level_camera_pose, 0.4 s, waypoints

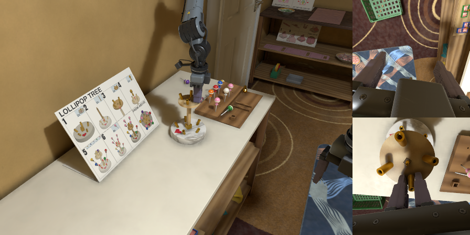R 92 619 1031, 0 100 0, 26 0 96, 17. L 376 506 445, 0 100 0, -68 0 73, 94. Base. Camera 814, 0 57 82, 100 -1 0
R523655508500600500526500596017 L594626361500600500432500573094 B500500500

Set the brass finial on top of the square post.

R523652508500600500526500597030
